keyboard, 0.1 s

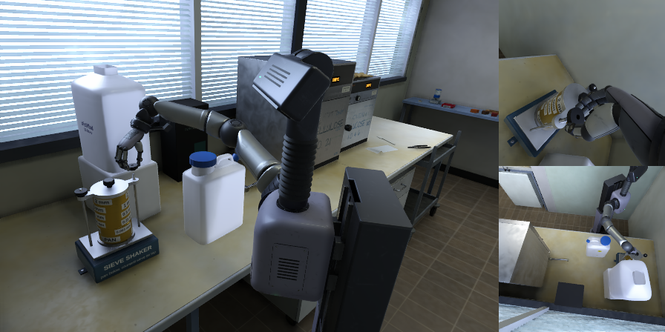R -357 443 940, 0 100 -1, -58 0 -81, 28, tips 13 18 105, 18 59 105, 3 59 105, -11 53 102. Base. Camera 769, 2 41 91, 100 -5 0

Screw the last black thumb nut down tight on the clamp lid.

> x16 thumb 1 4 -2 index 0 -2 -1 middle 0 -1 -1
